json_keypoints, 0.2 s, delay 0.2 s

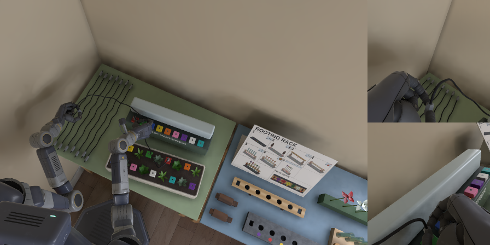R 630 22 154, 64 37 -67, 50 -86 0, 2, tips 18 33 107, 19 56 109, 6 45 63, -10 43 56, -22 42 51. L 515 285 241, 61 -51 -61, -64 -77 0, 3, tips 18 -34 107, 19 -57 109, 7 -45 62, -10 -43 56, -22 -42 51. Base. Camera 201 -272 1477, 36 7 -93, 40 -91 8
{"right": {"points": [553.1, -22.5, 234.4, 624.5, 31.9, 153.9, 635.8, 12.6, 154.0], "thumb": [17.6, 33.3, 107.2], "index": [18.9, 56.4, 108.9], "middle": [6.1, 44.9, 62.8], "ring": [-9.7, 43.1, 56.1], "little": [-22.0, 42.0, 50.8]}, "left": {"points": [442.3, 345.7, 314.5, 508.0, 276.3, 241.0, 522.5, 293.7, 241.0], "thumb": [17.8, -33.6, 106.6], "index": [18.7, -56.9, 108.6], "middle": [6.6, -45.4, 62.4], "ring": [-10.0, -42.9, 56.0], "little": [-21.8, -41.8, 50.7]}, "base": [0.0, 0.0, 0.000]}

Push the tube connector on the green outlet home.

{"right": {"points": [556.4, -20.4, 223.6, 628.4, 33.0, 143.2, 638.6, 15.6, 143.3], "thumb": [19.8, 53.2, 95.2], "index": [22.5, 37.6, 95.6], "middle": [6.1, 45.0, 62.8], "ring": [-9.8, 43.3, 56.0], "little": [-21.5, 41.6, 51.1]}, "left": {"points": [442.2, 345.8, 314.5, 508.7, 277.4, 241.0, 521.5, 292.8, 241.0], "thumb": [19.8, -51.5, 95.7], "index": [22.3, -39.5, 96.3], "middle": [6.6, -45.0, 62.6], "ring": [-10.3, -42.3, 56.2], "little": [-21.4, -41.8, 50.6]}}
